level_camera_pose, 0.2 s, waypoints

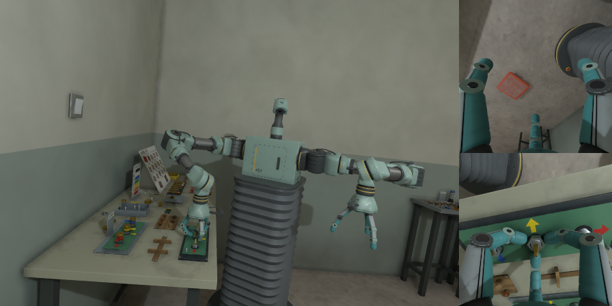R -83 469 995, 0 100 0, -61 0 -79, 32, tips 0 -24 133, 21 12 132, -21 12 133. L 503 338 881, 0 100 0, -93 0 37, 142, tips 0 82 147, 71 -41 147, -71 -41 147. Base. Camera 488, 1 11 99, 99 -11 0
R479617499500600500439500421032t500500500i500500500m500500500 L626584470500600500407500537142t500500500i500500500m500500500 B500500500

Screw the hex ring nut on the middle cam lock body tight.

R479617499500600500438500421017t500505500i493496501m506496500
